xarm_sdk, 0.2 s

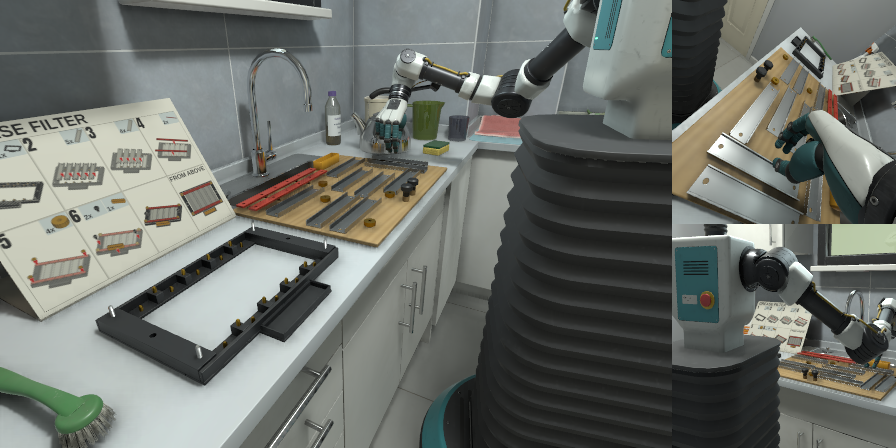R 443 -393 83, 0 0 -100, 21 98 0, 13, tips 15 33 124, 24 60 125, 6 60 126, -10 40 66, -21 39 60. Base. Camera 288 728 359, 27 -86 -43, -96 -28 -2
arm.set_servo_cartesian([442.8, -393.5, 83.5, 180.0, -0.1, 168.1])
arm.set_gripper_position(114)
arm.move_thumb(14.7, 32.5, 124.4)
arm.move_index(23.8, 60.5, 125.3)
arm.move_middle(6.0, 60.3, 125.5)
arm.move_ring(-10.1, 40.2, 65.9)
arm.move_little(-21.5, 38.8, 59.6)
base.move(0.0, 0.0, 0.0)

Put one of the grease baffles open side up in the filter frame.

arm.set_servo_cartesian([443.2, -393.0, 58.4, 180.0, -0.1, 168.1])
arm.set_gripper_position(115)
arm.move_thumb(14.8, 32.3, 124.4)
arm.move_index(24.1, 60.9, 125.8)
arm.move_middle(6.0, 60.5, 125.6)
arm.move_ring(-10.1, 40.3, 66.0)
arm.move_little(-21.2, 38.8, 59.7)
base.move(0.0, 0.1, 0.0)
